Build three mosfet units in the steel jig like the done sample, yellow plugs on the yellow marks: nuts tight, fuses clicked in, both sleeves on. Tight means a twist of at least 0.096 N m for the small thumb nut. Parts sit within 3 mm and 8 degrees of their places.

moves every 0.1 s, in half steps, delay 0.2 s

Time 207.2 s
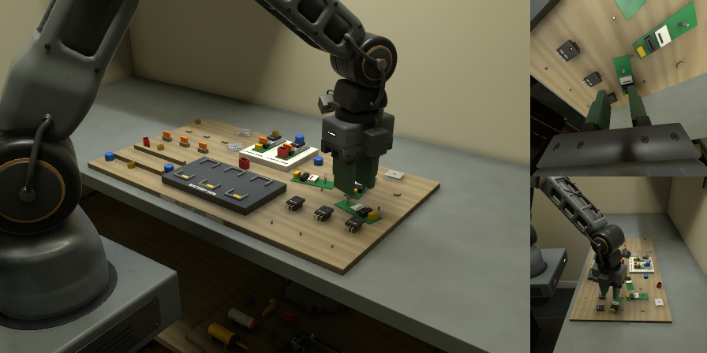C525 R535596430500600500582500557030e470500401

hold
hold
hold
hold
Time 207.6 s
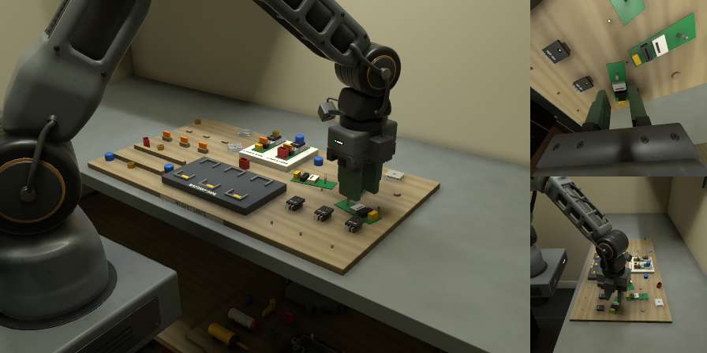C525 R536597431501600501580499560030e471501402

R502510502500502500500
R502520502
R502524502
R500522500
R500520500
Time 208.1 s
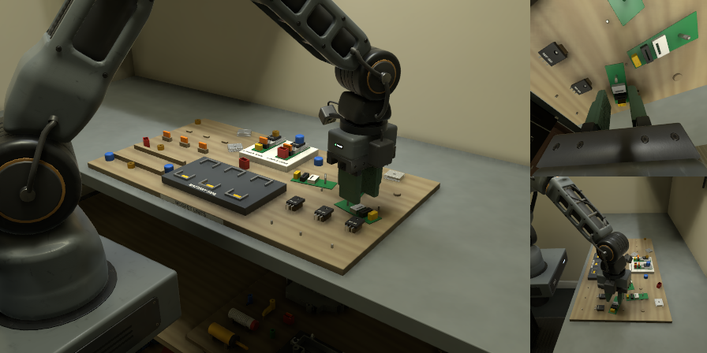C525 R536600432501600500581499559030e472501403

R500518500
R500510500
R500504500
R500502500
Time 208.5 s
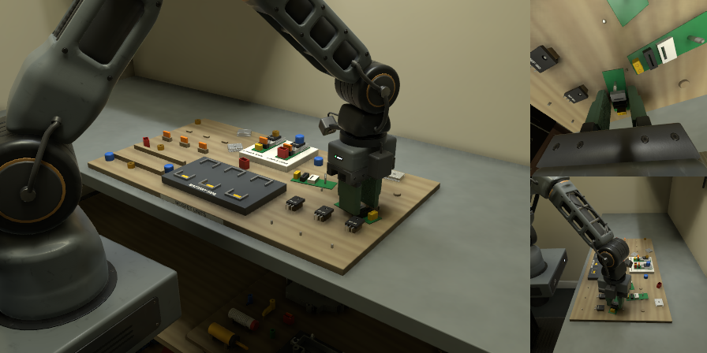C525 R536605432501600500581499559030e474503404

R500502500500500500470
hold
hold
hold
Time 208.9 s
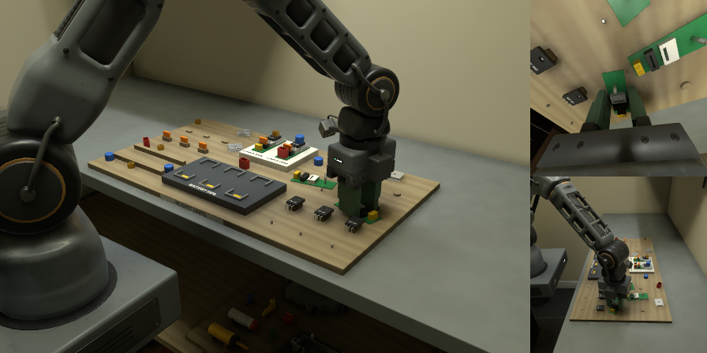C525 R536605432501600500581499559030e474503404

hold
hold
hold
hold
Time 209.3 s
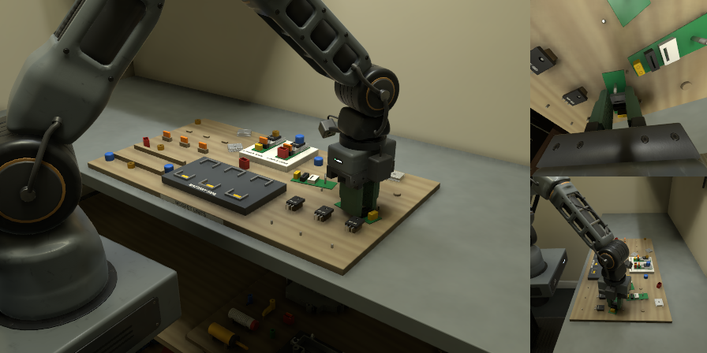C525 R536605432501600501581499559022e474503404

R500478500
R498458502502502500500
R487456503502512500500
R472466508502526502500
R447482517502548502500
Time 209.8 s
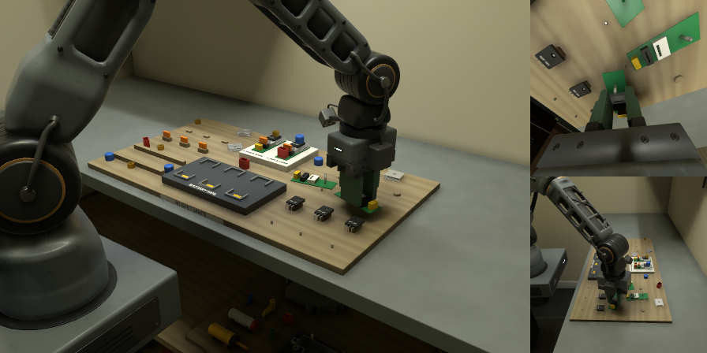C525 R535598432501600502583499556022e471500402

R423494524503568503500
R410498528503576505500
R408500529505580507500
R408500529505580507500
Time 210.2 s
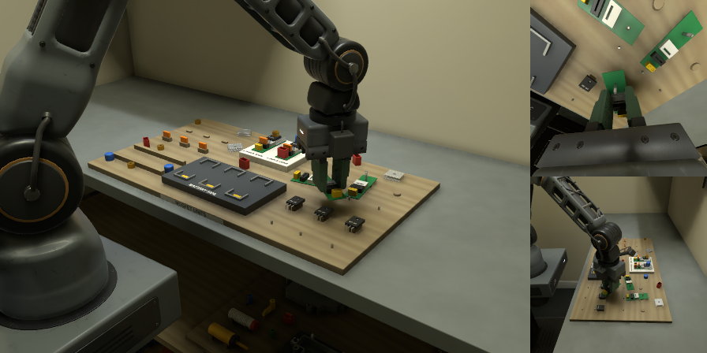C525 R522596436500600504598499520022e464496402

R410500529503576507500
R416500527502570509500
R430500522502558509500
R450500516503540505500
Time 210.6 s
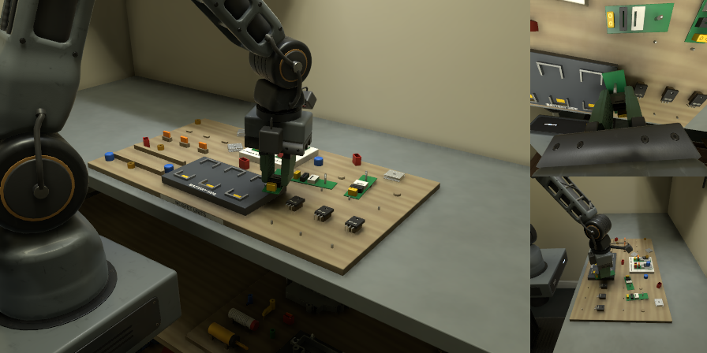C525 R500596443498600507590505456022e450491400

R469500510502524502500
R487506505500512502500
R498512502
hold
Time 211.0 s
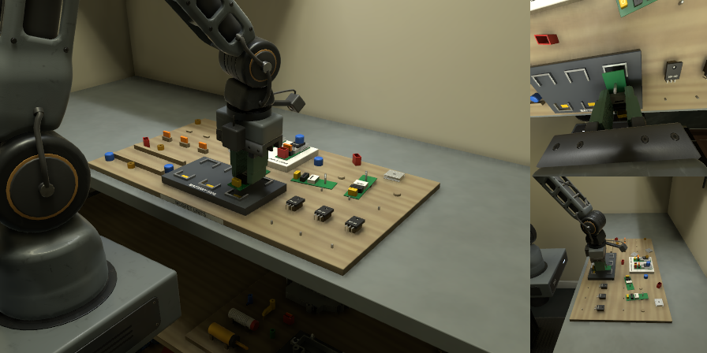C525 R492596445497600509578508438022e446490399

hold
R500500500
hold
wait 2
R502506500
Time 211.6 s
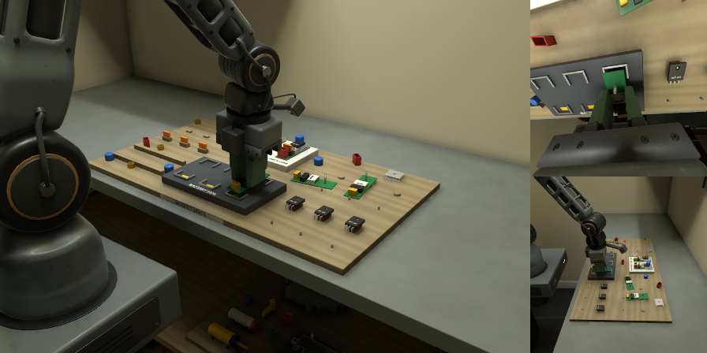C525 R492598445497600509578508438022e447490399

R502512500
R500510500
R497504497500500502500
R498502498497500503500
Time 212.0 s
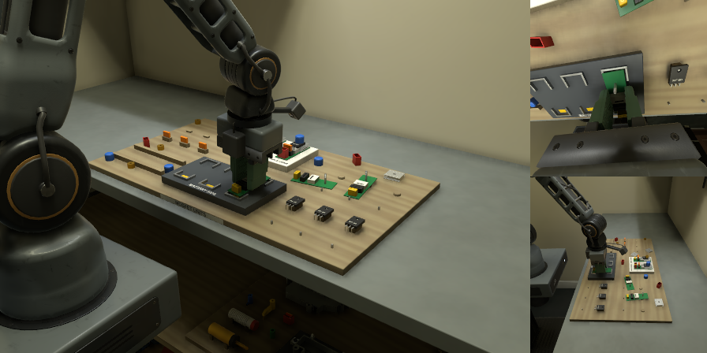C525 R492599445497600509578508438022e448491400

R500502498495500505500
R502502498
R502500498498500500500
R502502498493500492500
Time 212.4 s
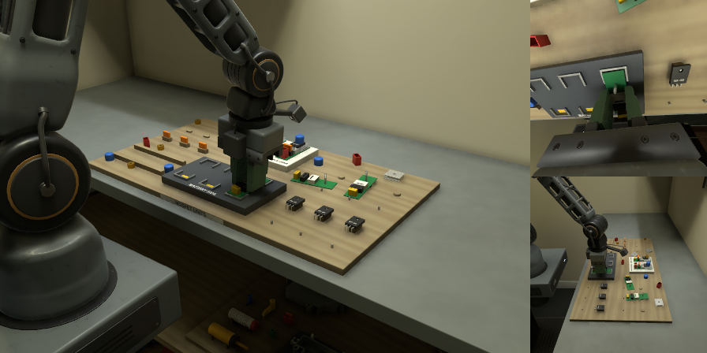C525 R492600445494600506578509438022e449491401

R502502500488500487500
R500504502492500490500
R500506502
hold
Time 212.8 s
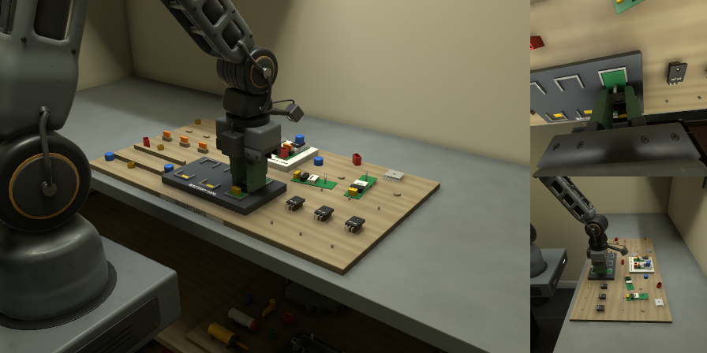C525 R492600445501600501578500437022e449491402

R500502500
hold
hold
R500502500500500500510
R500502500500500500506
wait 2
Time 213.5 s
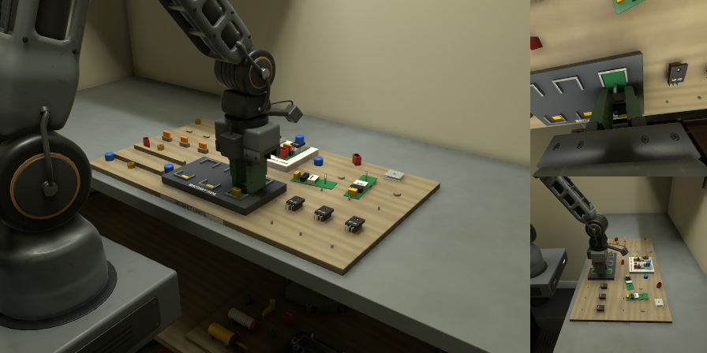C525 R492601445501600501578500437027e449491403

hold
hold
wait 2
R500478500
R502460500500502500500
